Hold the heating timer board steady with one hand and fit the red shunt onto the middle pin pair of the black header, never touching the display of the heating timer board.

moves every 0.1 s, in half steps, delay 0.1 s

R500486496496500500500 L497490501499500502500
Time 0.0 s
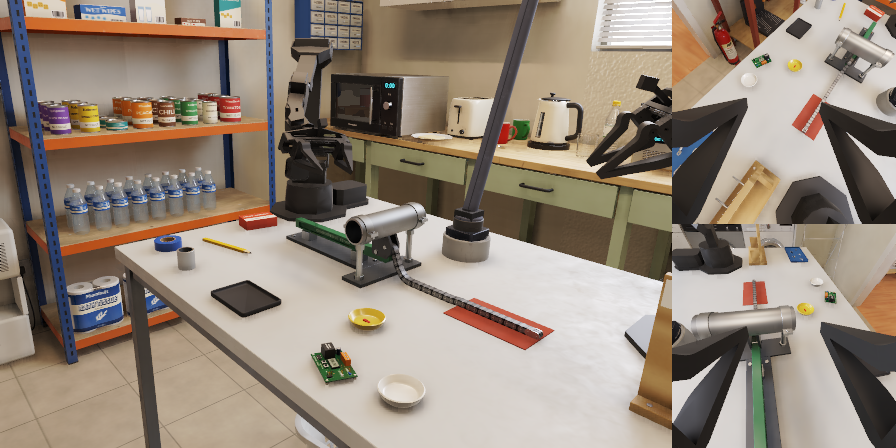C518 R501556498540548421414490451066 L579531405429567520529502596066

L486494506502506501500
L467500514506518497500
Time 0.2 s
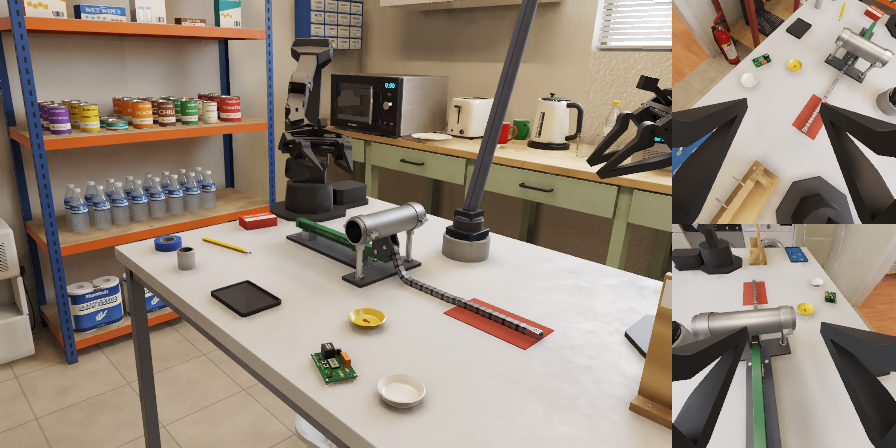C518 R501556498540547421414490451066 L579532405429568521530501596066

L437510529511532492500
L406520545512544491500
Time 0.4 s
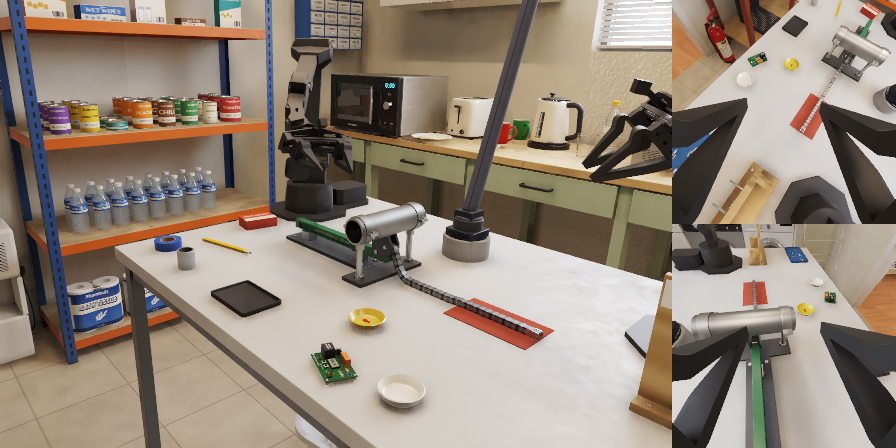C518 R501556498540547421414490451066 L576533406433569527535497593066

L381536556511548492500
L368550563507546495500
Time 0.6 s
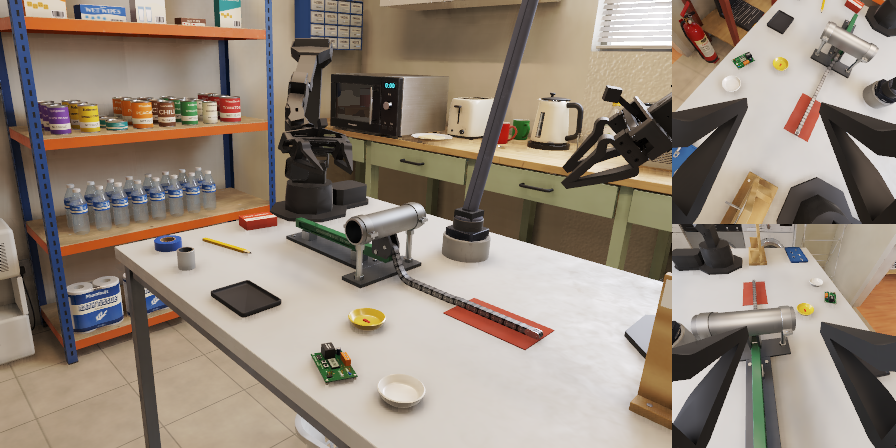C518 R501556498540547421414490451066 L568537411440570539547492588066

L365564561504538500500
L367572558501532503496
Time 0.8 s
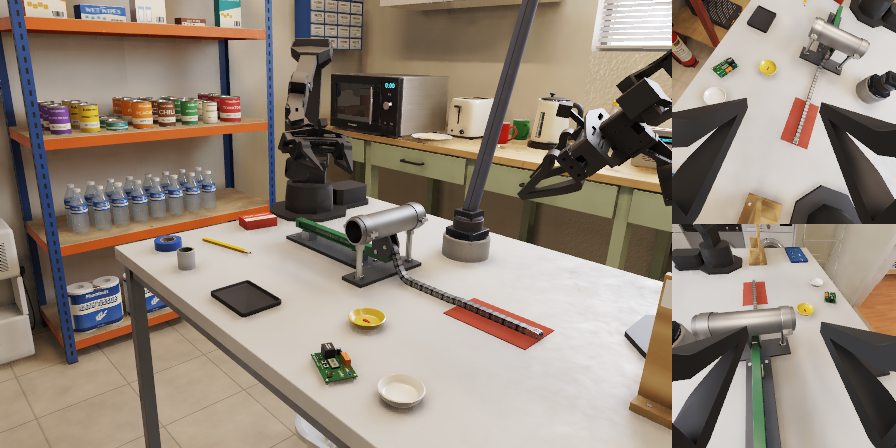C518 R501556498540547421414490451066 L558543416447571547557489581066

L370580555496524507500
L371588554494518508491
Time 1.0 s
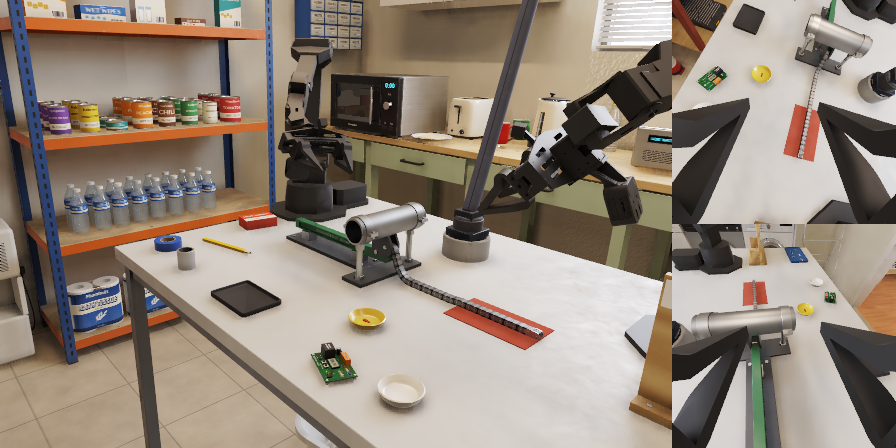C518 R501556498540547421414490451066 L548550421451571551564489576062

L372594552490514510500
L377598547489512512491
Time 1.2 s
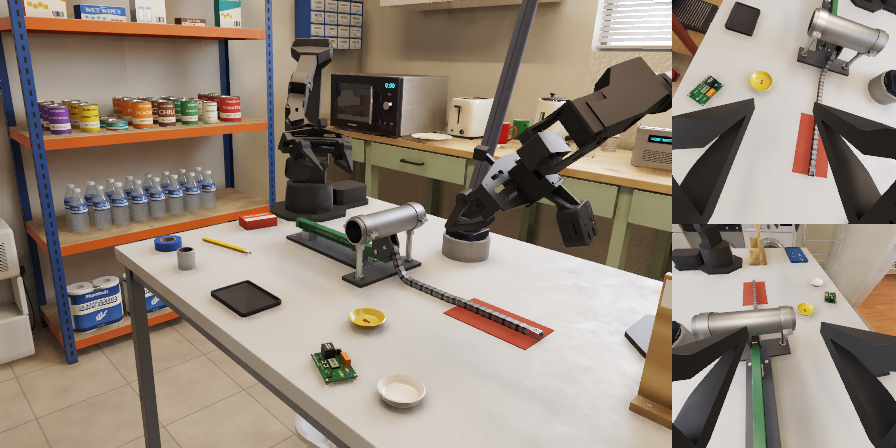C518 R501556498540547421414490451066 L539559425452571551567492574053

L384600542487508511500
L392600537486506509491
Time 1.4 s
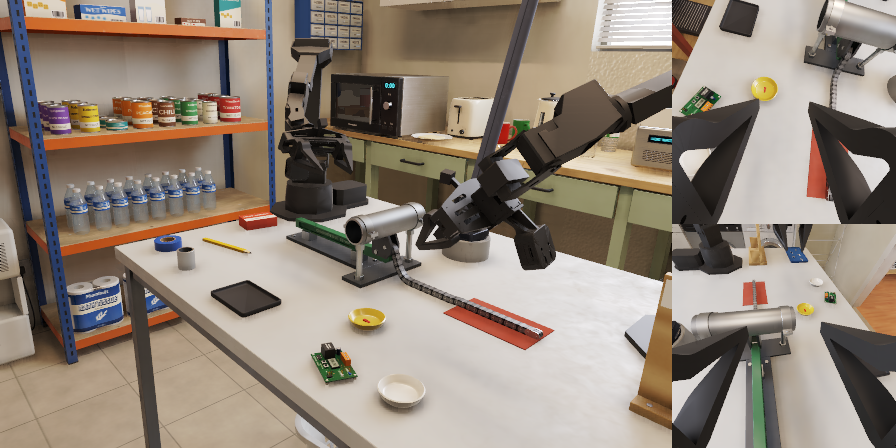C518 R501556498540547421414490451066 L530569429453572550570496572044

L403592532487504507500
L418578526490504506500
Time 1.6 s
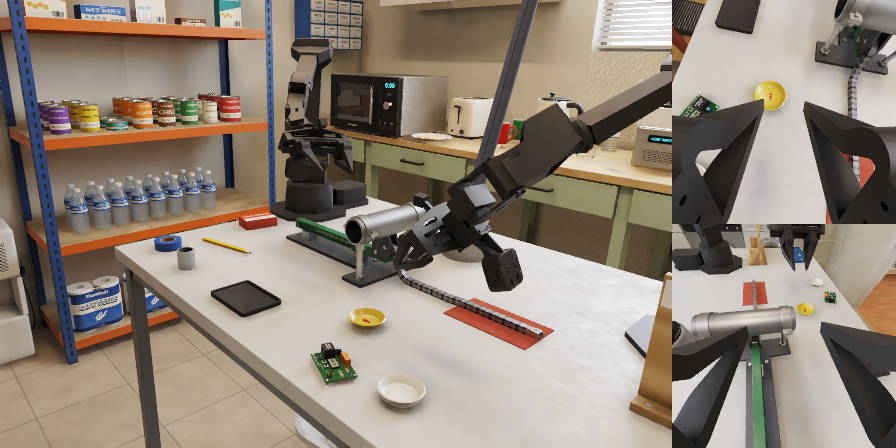C518 R501556498540547421414490451066 L523578432453574548571499571036

L437560521494504503500
L452540513496502503500
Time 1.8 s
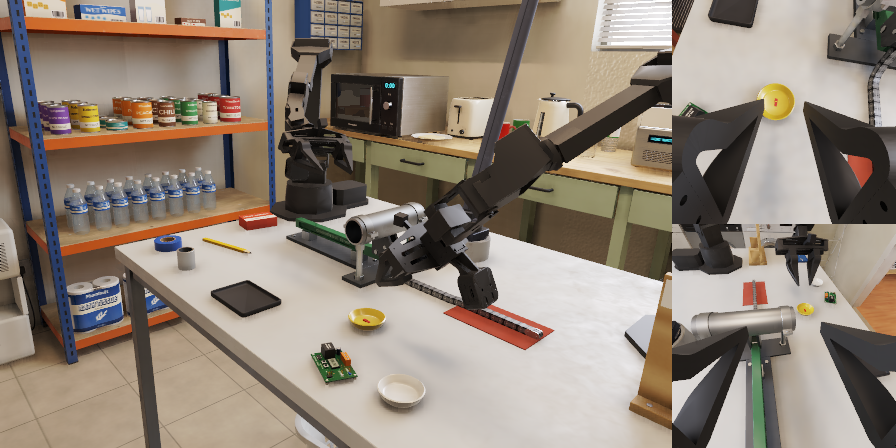C518 R501556498540547421414490451066 L519585433454575547572500570036

L466520509
L477502506498502504500
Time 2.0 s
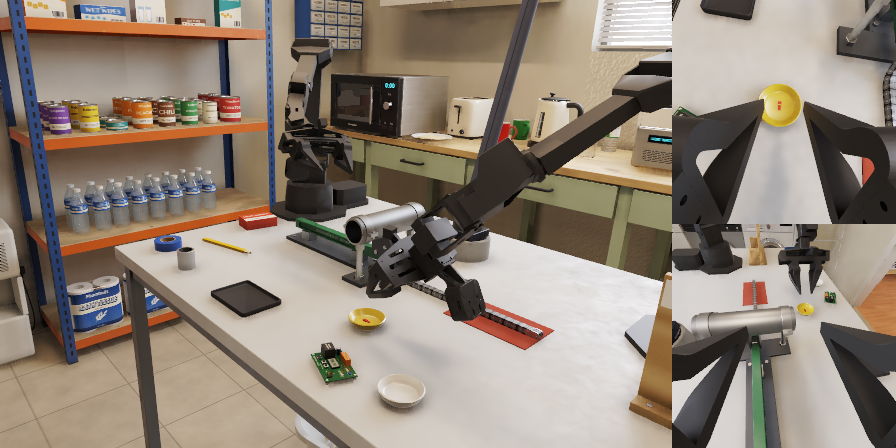C518 R501556498540547421414490451066 L517589434455576547572500570036

hold
hold
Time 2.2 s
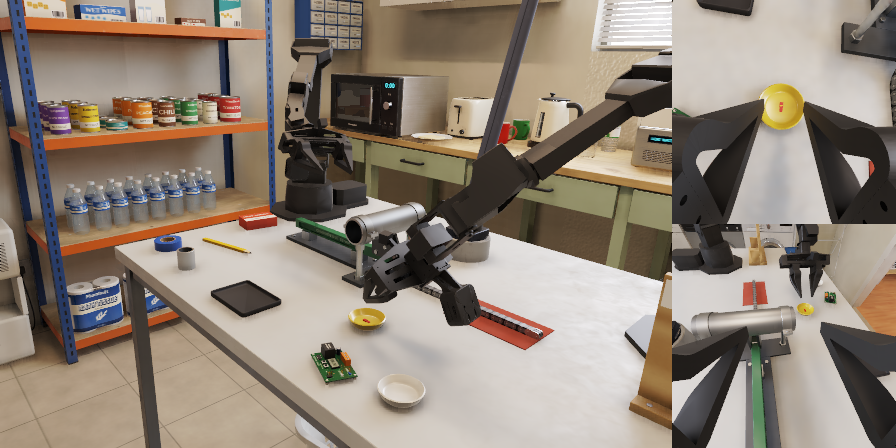C518 R501556498540547421414490451066 L516590434455576547572500570036

hold
L486484504502500505478
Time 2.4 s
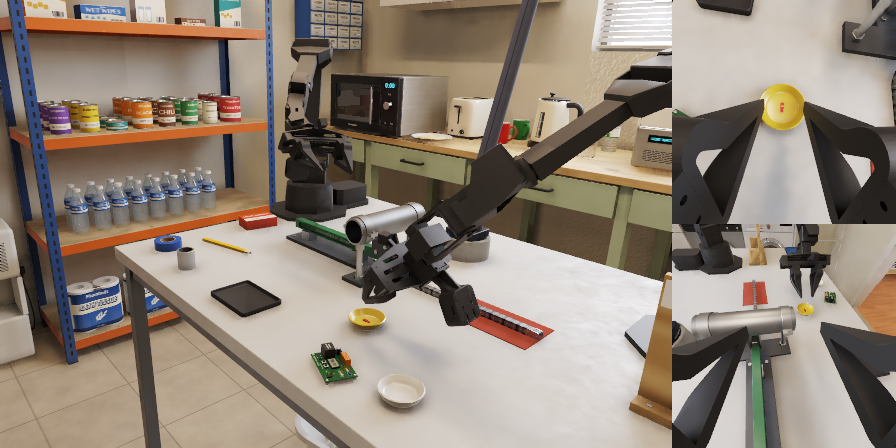C518 R501556498540547421414490451066 L516590434455576547572500569036

L485496508502502505500
L481512510
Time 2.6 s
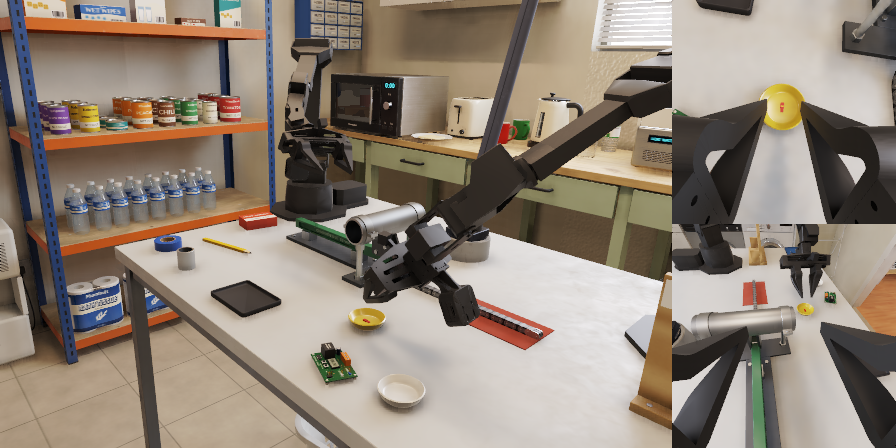C518 R501556498540547421414490451066 L516590434455576547572500569021

L478526511501504507500
L477532513501504507500
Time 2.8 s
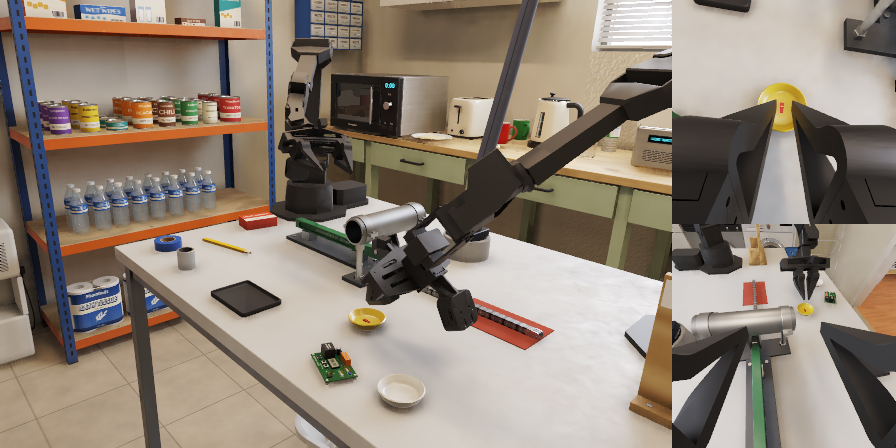C518 R501556498540547421414490451066 L515593435456576548573500568014

L478526511
L479516509
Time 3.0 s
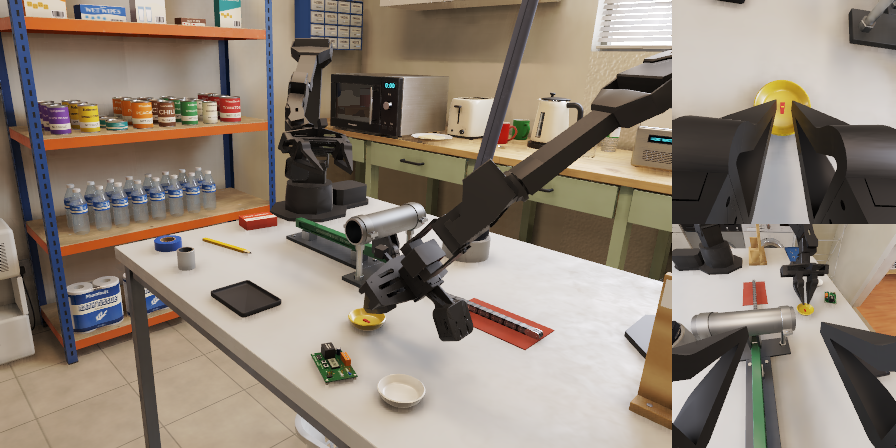C518 R501556498540547421414490451066 L515597436456576548574500568014

hold
hold
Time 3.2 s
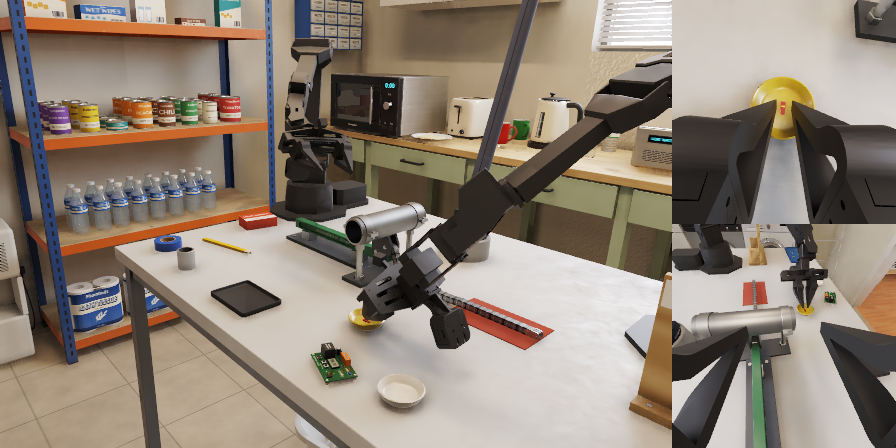C518 R501556498540547421414490451066 L514599436456576548574500568014

hold
hold
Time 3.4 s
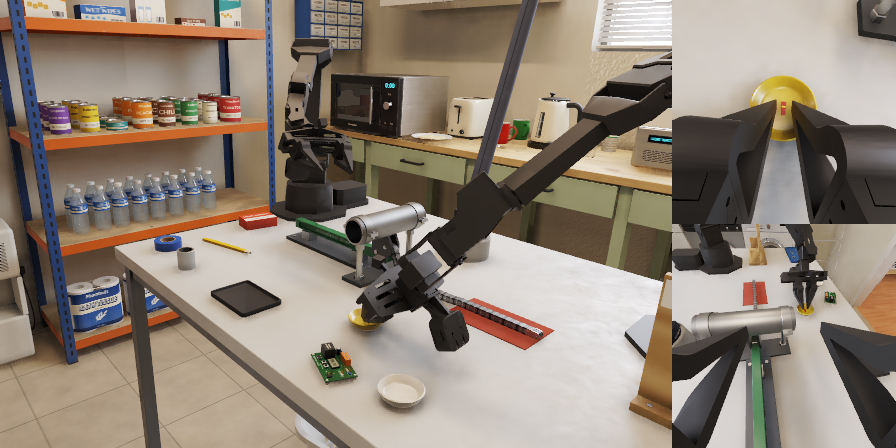C518 R501556498540547421414490451066 L514600436456576548573500568014

L487476502498502508500
L488472501495504509500
L491474500496502507500
L491480500
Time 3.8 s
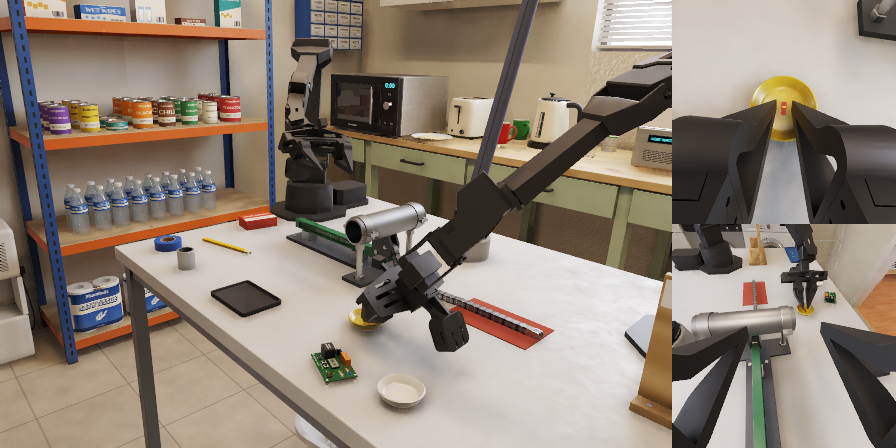C518 R501556498540547421414490451066 L514600436456576548574500567014

L492486502500500504500
L494492503501500503500
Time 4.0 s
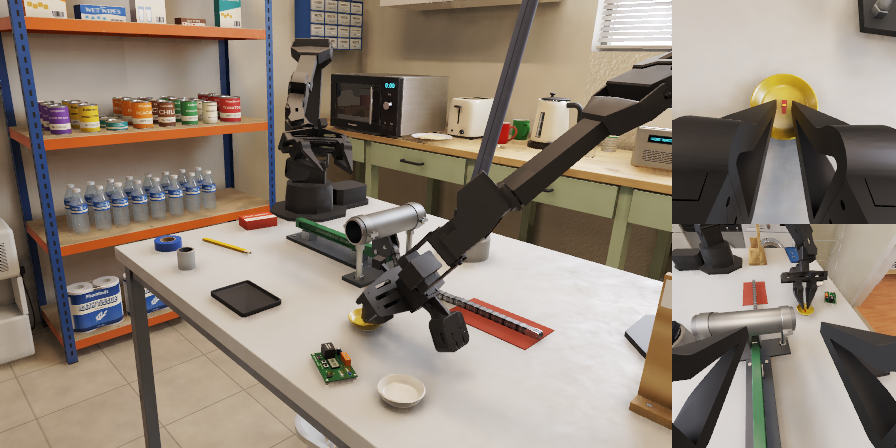C518 R501556498540547421414490451066 L514600436456576547574501567014

L495494502
hold
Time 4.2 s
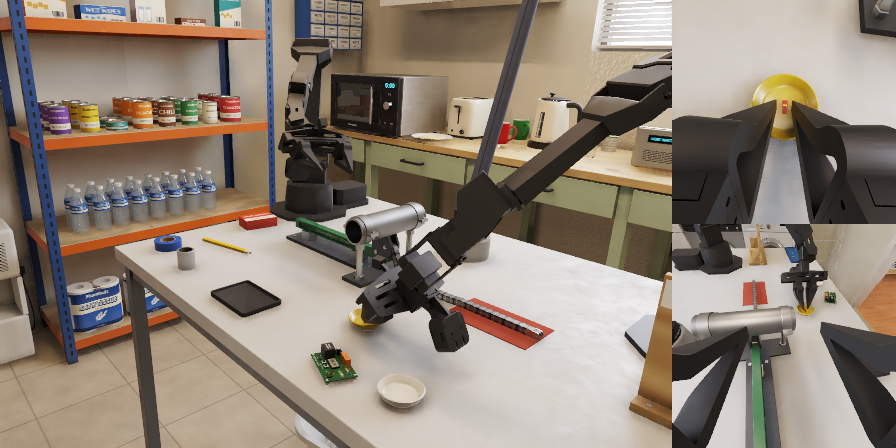C518 R501556498540547421414490451066 L514600436456576548574500567014

hold
L495494502502500501500
L494496503
L494498503502498501500
hold
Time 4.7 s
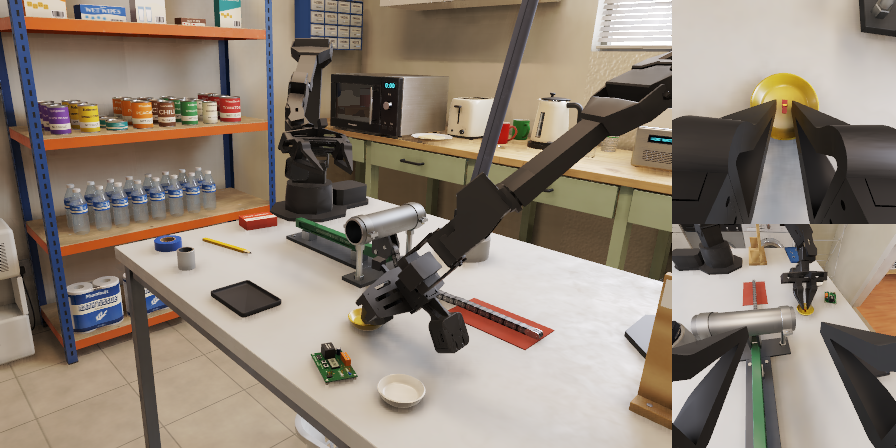C518 R501556498540547421414490451066 L514600436456576548574500567014

hold
hold
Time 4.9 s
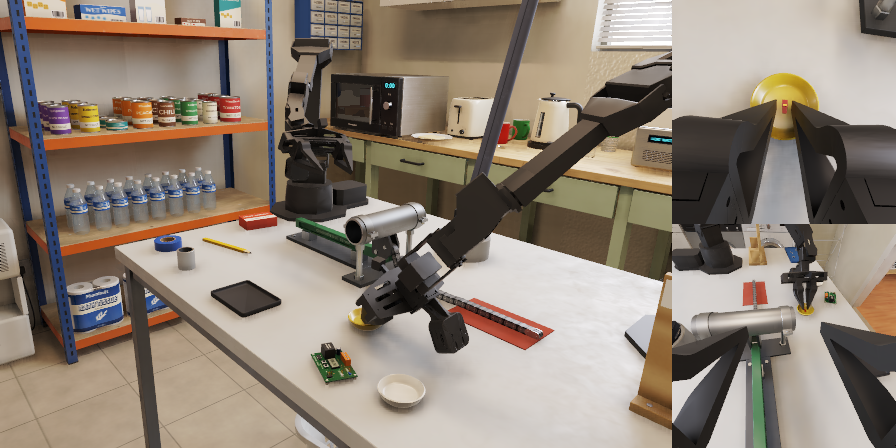C518 R501556498540547421414490451066 L514600436456576548573500568014

L495498502499500502494
hold
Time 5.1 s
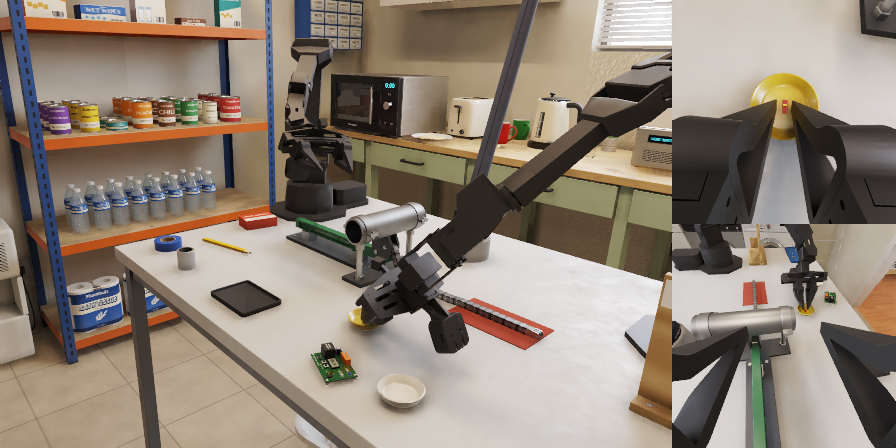C518 R501556498540547421414490451066 L514600436456576548573500568013

L496498503499500502497
L496496503500502500497
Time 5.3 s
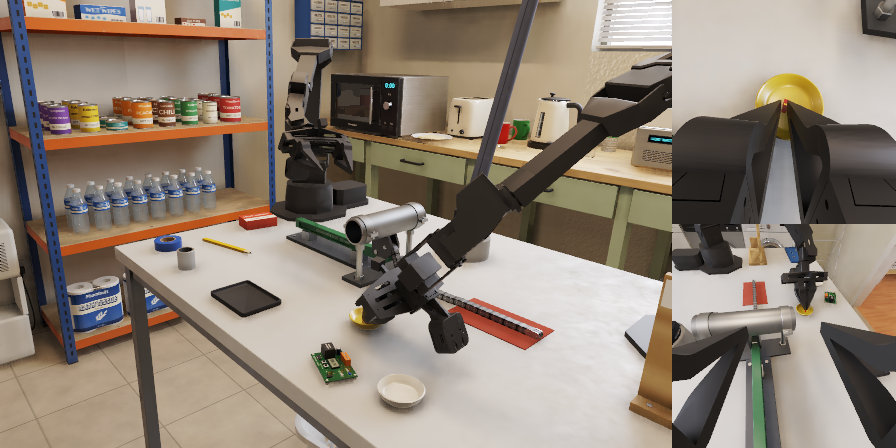C518 R501556498540547421414490451066 L514600436456576548573500568004

hold
hold
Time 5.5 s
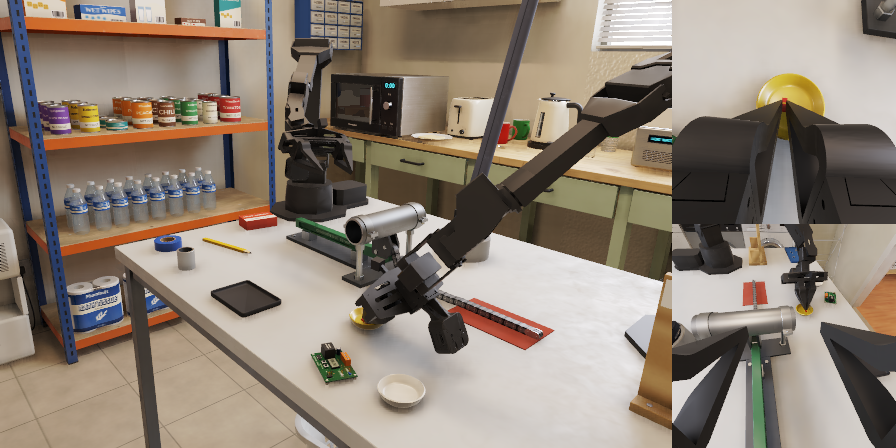C518 R501556498540547421414490451066 L514600435456576548573500568003

hold
hold
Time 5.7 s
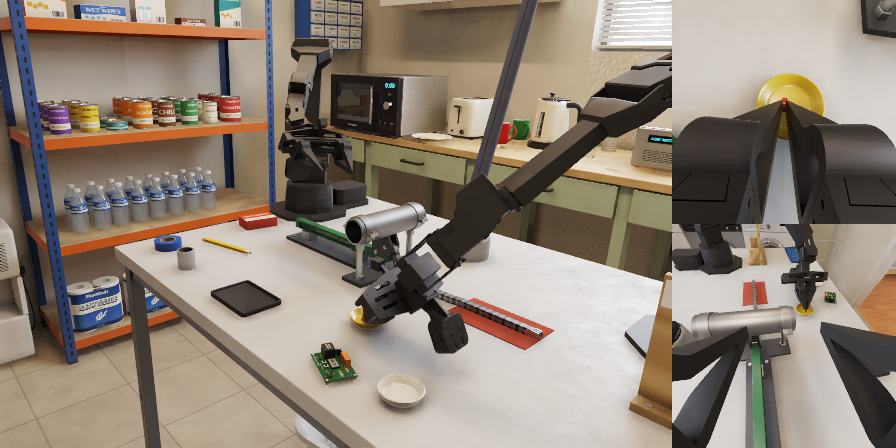C518 R501556498540547421414490451066 L514600436456576548573500568003

L491480504500500504500
L486462504500500509500
L485446503
L485430503
L484416505
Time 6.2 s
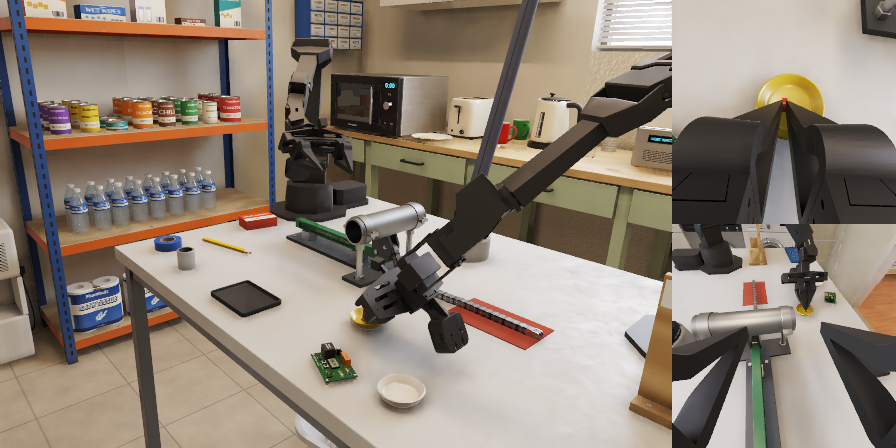C518 R501556498540547421414490451066 L514600436456576548573499568003

L482412504
L482424504
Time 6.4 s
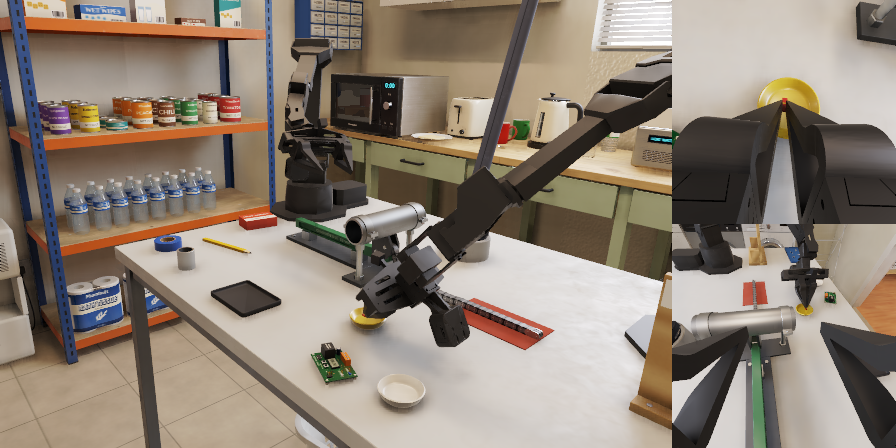C518 R501556498540547421414490451066 L514596436456576548573499568003

hold
L485452503499502511500
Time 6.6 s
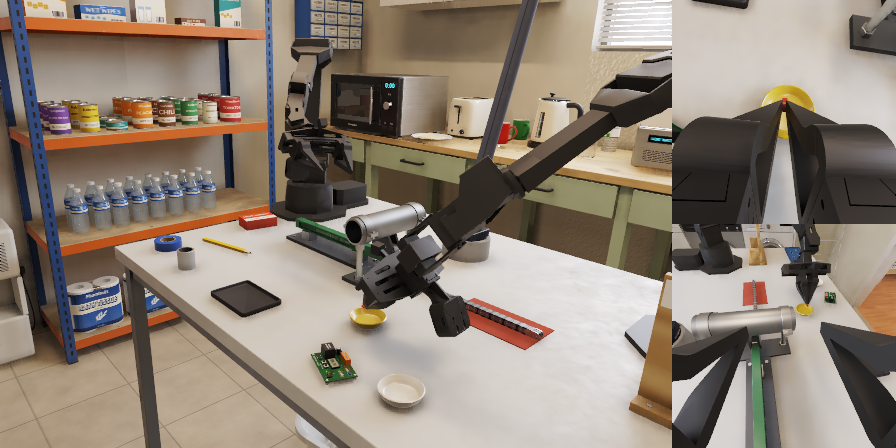C518 R501556498540547421414490451066 L514594436456576548573500568003

hold
hold
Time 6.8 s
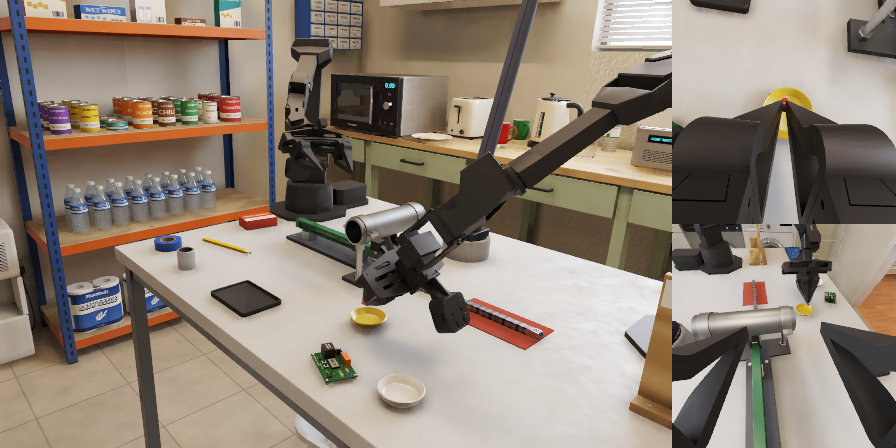C518 R501556498540547421414490451066 L514593436456576548573500568003

L485446499490506515500
L484434491477512517500
L482428479455520521500
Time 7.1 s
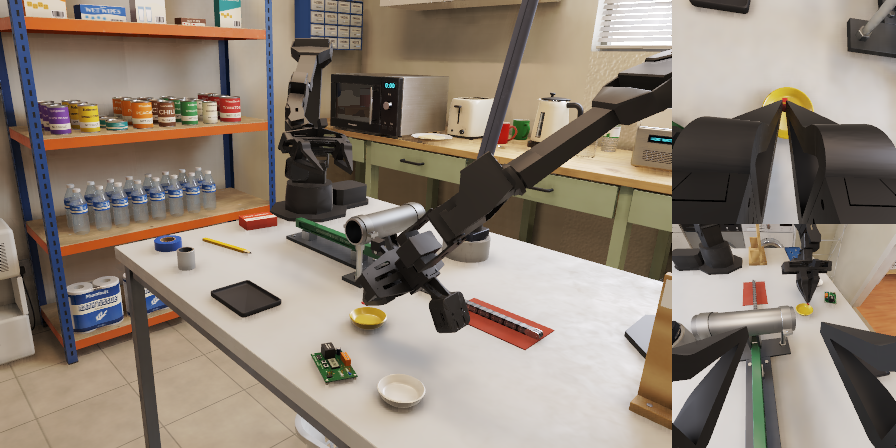C518 R501556498540547421414490451066 L514592435456577546574502567003

R501486494 L480430469434526521500
R502484476 L479436459421530521500
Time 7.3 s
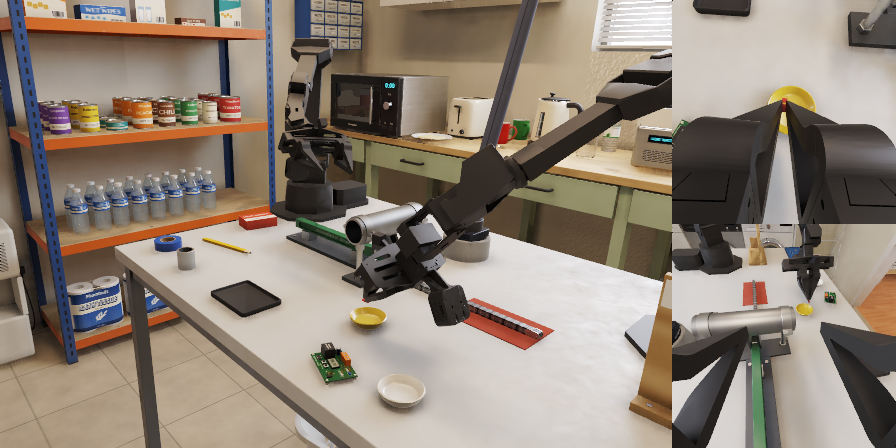C518 R501556498540547421414490451066 L514590433456581540577511562003

R500480453498500499500 L477438454413534522500
R500476411499498497500 L476442451413536523500
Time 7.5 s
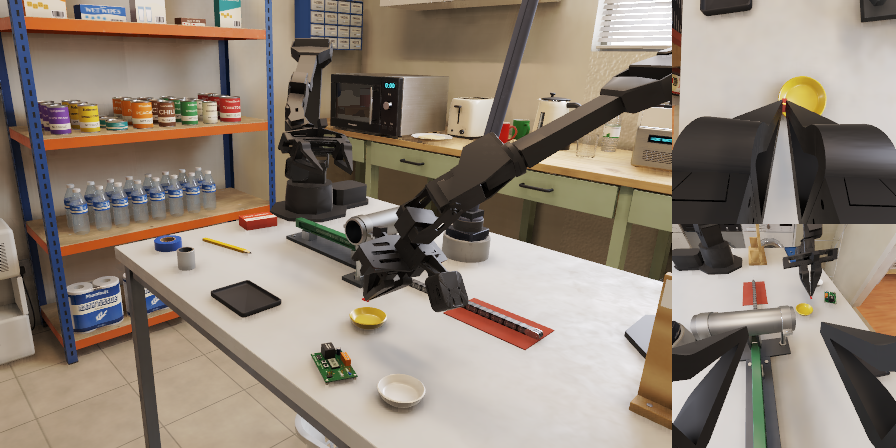C518 R501557497539548421413490451066 L513588430457587525582526552003

R499474379502498496500 L475444450412536525500
R499484350507496495500 L474444452413536526500
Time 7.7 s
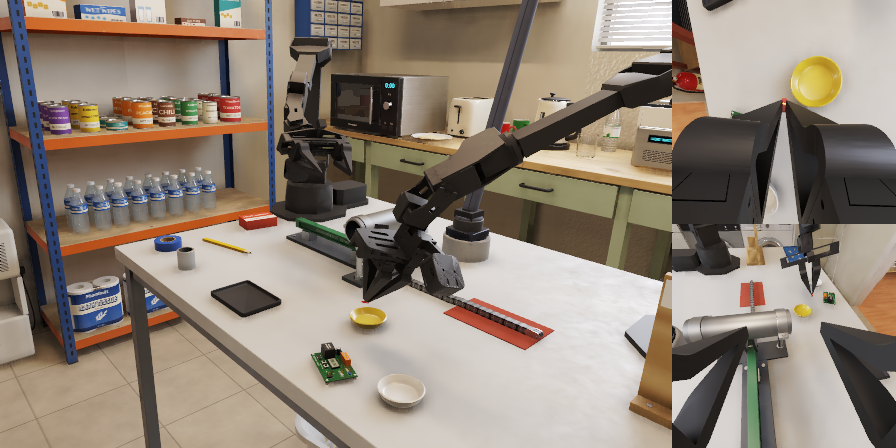C518 R501556491540548422413492451066 L513587426455589509585539536003

R499496334512494495500 L477446454416538525500
R497512328517494498500 L483454455418540522500
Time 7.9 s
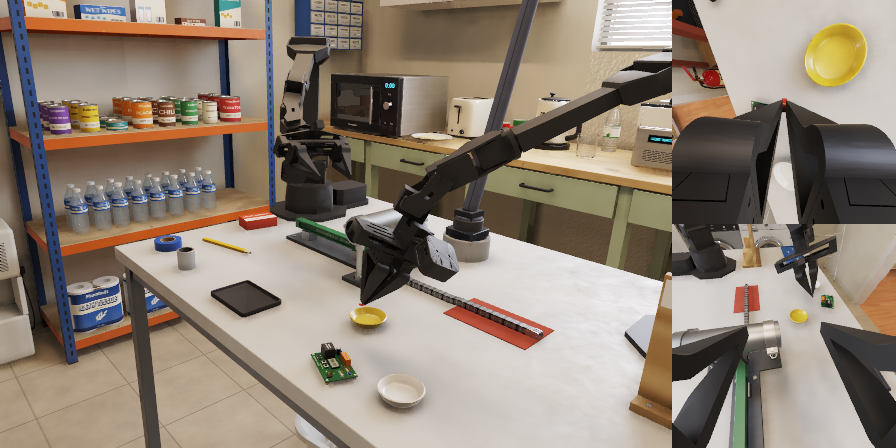C518 R500556479541550424413495450066 L511585422450587492585550518003

R496524330521496500500 L484460453419544520500
R492534332525498504500 L484462453420550518500
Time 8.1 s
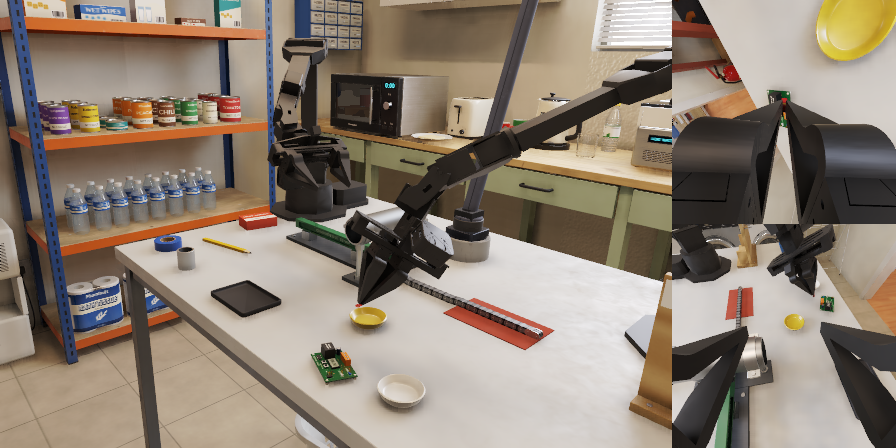C518 R499559466543554428414500449066 L510584418446581479583555498003

R493544335525500509500 L484466450422554515500
R494552347522502514500 L486470449426556510500
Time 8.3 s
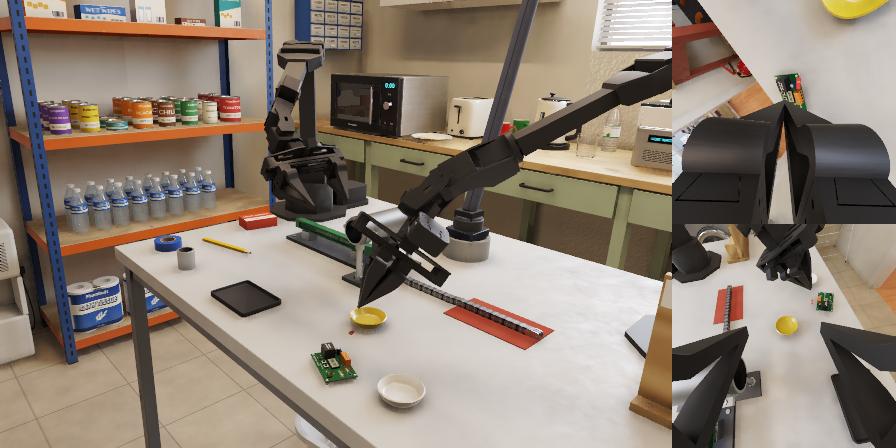C518 R498563453543560433414506450066 L509584414440574470580555475000

R498534390511502513500 L489472462447544506500
R502510437
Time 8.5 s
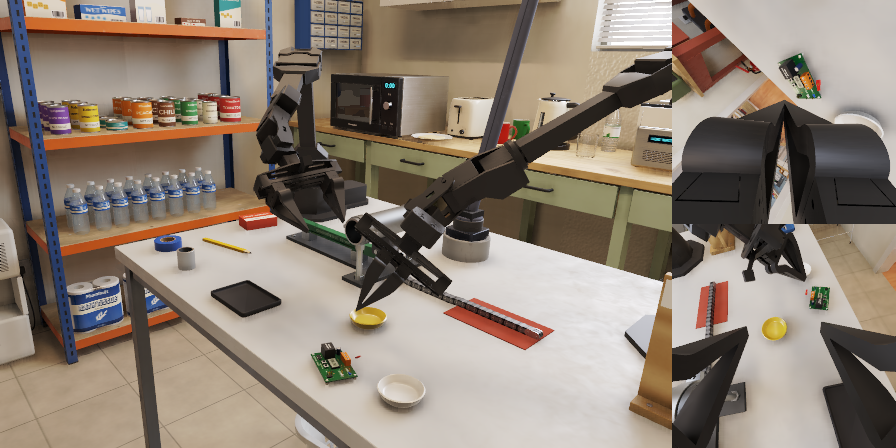C518 R497569442540567438413507451066 L508583411433566466573549453000

hold
R503474486495500502500
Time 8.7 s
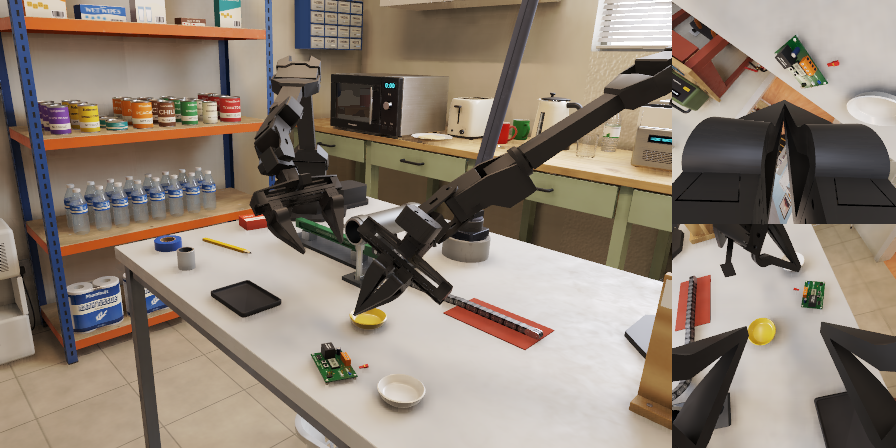C518 R497572438538569439413506451066 L508583408432564466570545445000

R500468496494500499500 L493478501500500504500
hold
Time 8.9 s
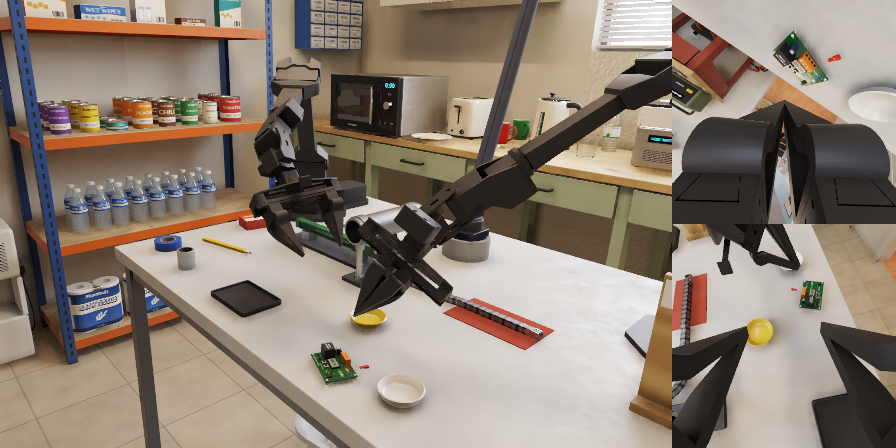C518 R496572438538570439413505452066 L508583408431564466570545444000

hold
hold
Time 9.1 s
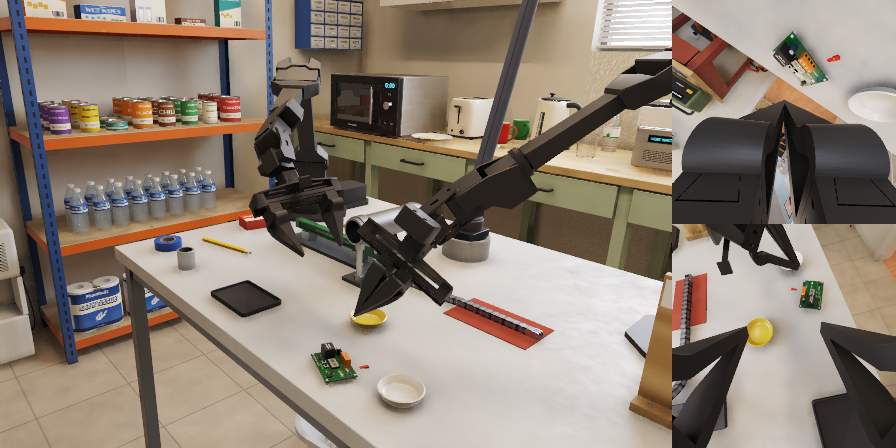C518 R497572437538569439413506451066 L508583408432564466570545445000

hold
L493482496490502497516
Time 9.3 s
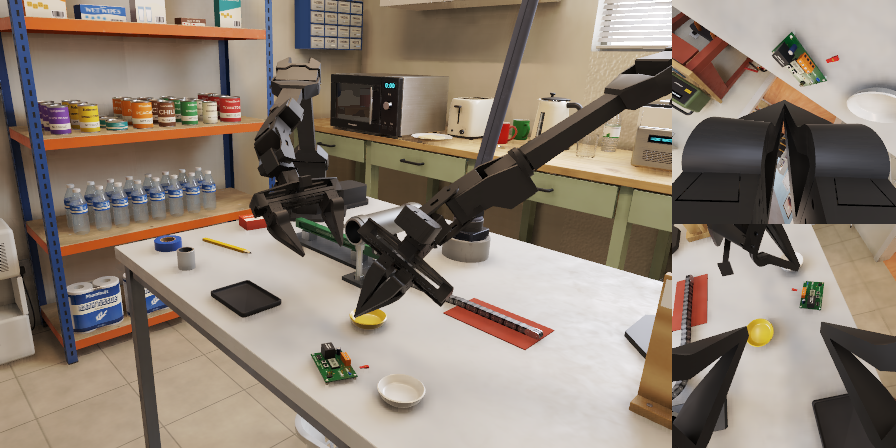C518 R497572437538569439413506451066 L508584408432565466570545445000

L494486490481504485500
L493492487471508469500
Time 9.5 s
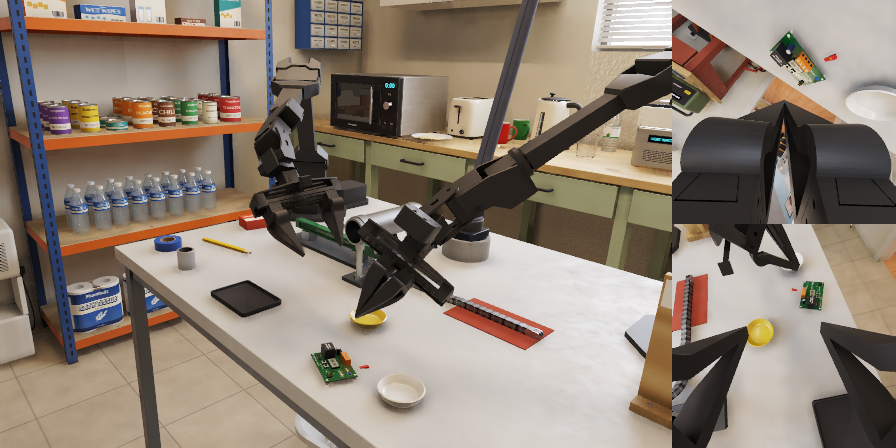C518 R497572437538569439413506451066 L509584407434565463571539442008

L494498490470512454500
L495502493476518444500
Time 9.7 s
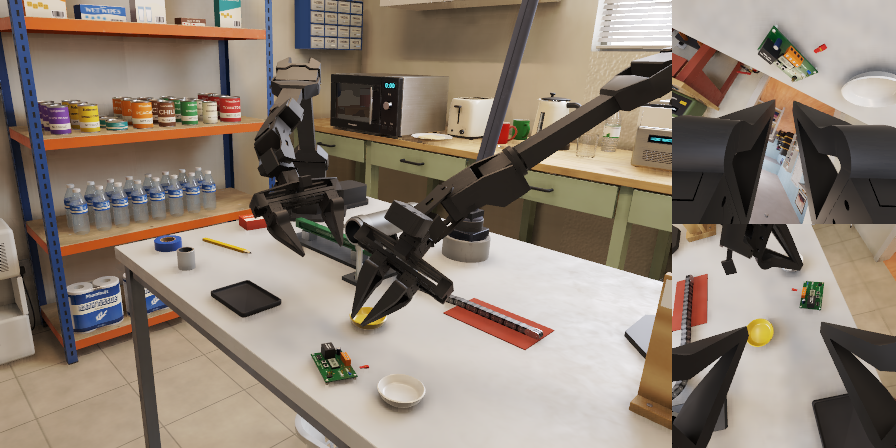C518 R497572437538569439413506451066 L509585406441569459573524436016

L497504496486522438500
L499506497497528435500
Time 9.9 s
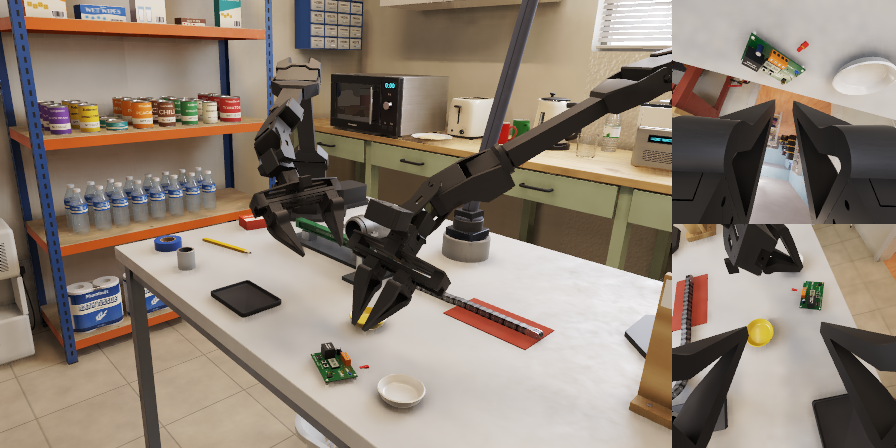C518 R497572438538569439413506451066 L509587406452576457571505429016

L498508495508532434500
L498510492522540437500
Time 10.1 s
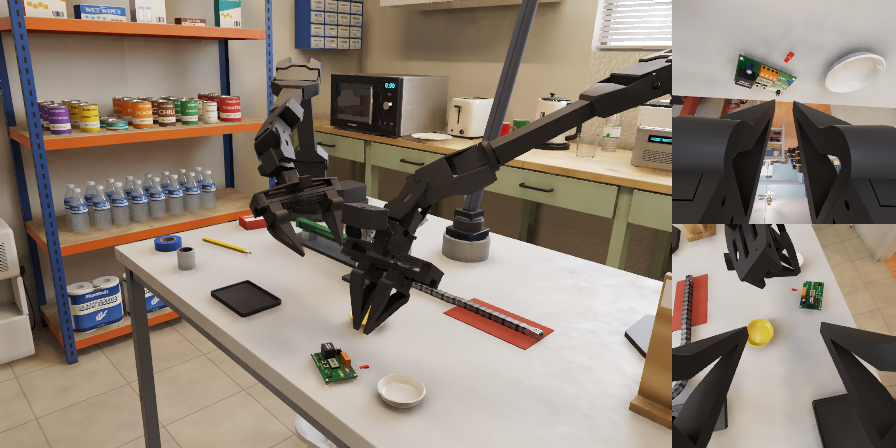C518 R497572438538569439413506451066 L510589406464585460562490422016

L497512494534546441500
L495512497543548450500
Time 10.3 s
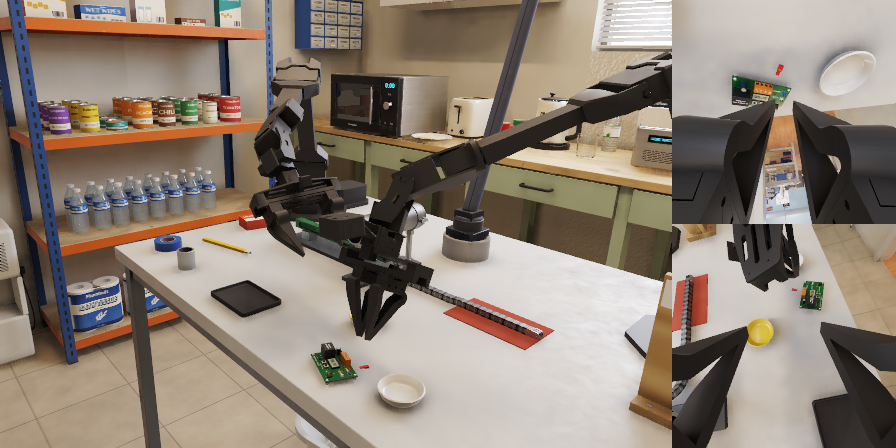C518 R497572438539569439413506451066 L510591405477593470549485414016

L494512499546546461500
L490512502541536474500
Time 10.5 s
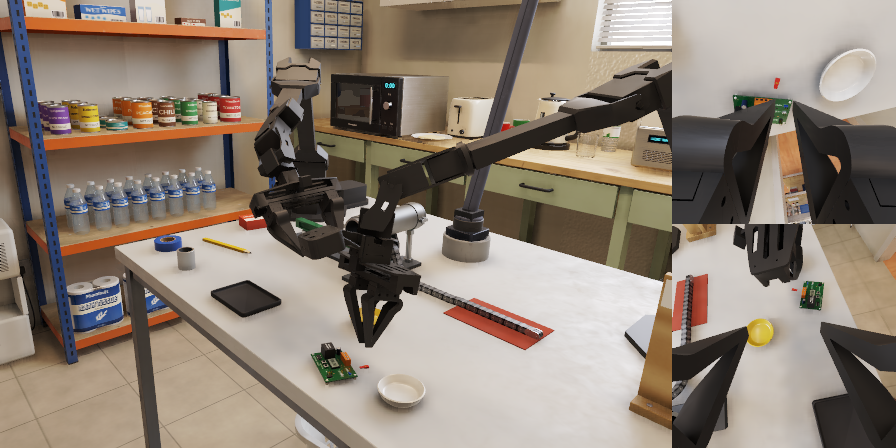C518 R497572438539569439413506451066 L511594405488598484534489407016

L488510501533526486500
L487502502519514494500
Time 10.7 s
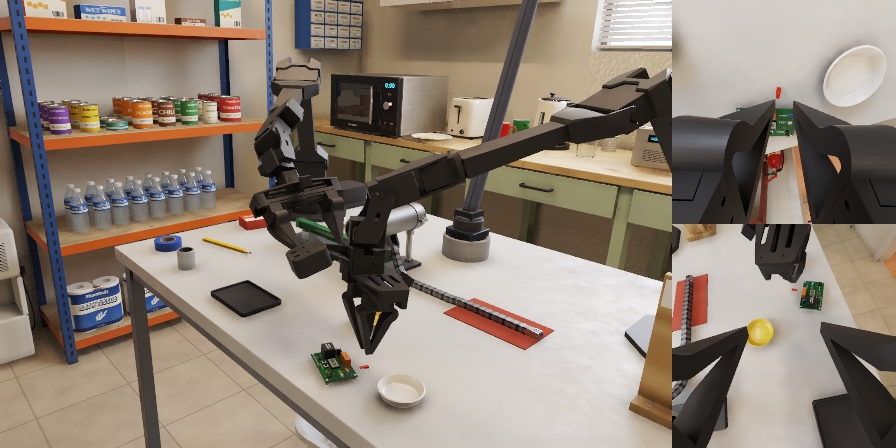C518 R497572438539569439413506451066 L511596405494600495525497403016

hold
hold
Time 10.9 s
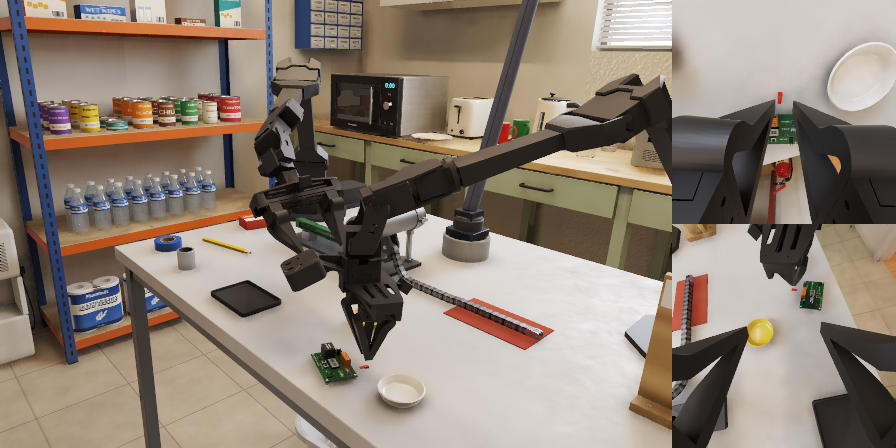C518 R497572438539569439413506451066 L511597405496600498523499403016

L488482498502502505500
hold
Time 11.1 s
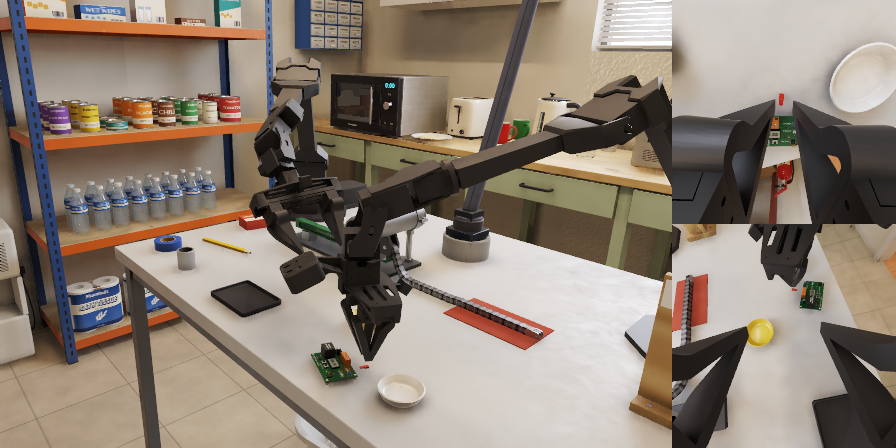C518 R497572438539569439413506451066 L511598405496600499522500403016

hold
L487492502501502503500
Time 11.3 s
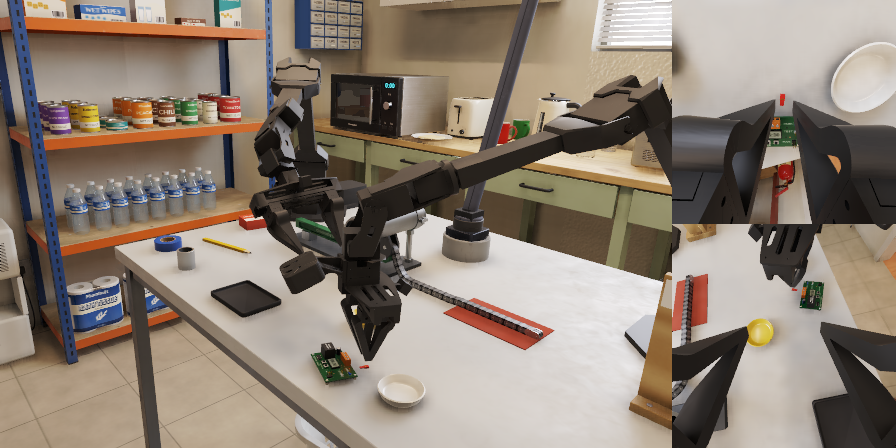C518 R497572438539569439413506451066 L511598406496600499522500402016

L487504507500506500500
L488510509501506498500
